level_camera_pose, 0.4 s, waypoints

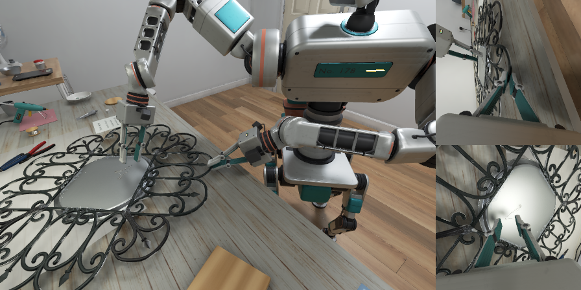R -315 418 557, -29 91 -30, -63 -42 -66, 36. L -40 450 533, -86 50 12, 49 87 -9, 7. Camera 479, -4 57 82, 100 6 0
R421604389471591470437458434036 L490612383414550512549587491007

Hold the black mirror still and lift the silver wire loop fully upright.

R421605389471591470437458434036 L490612383414550512549587493000
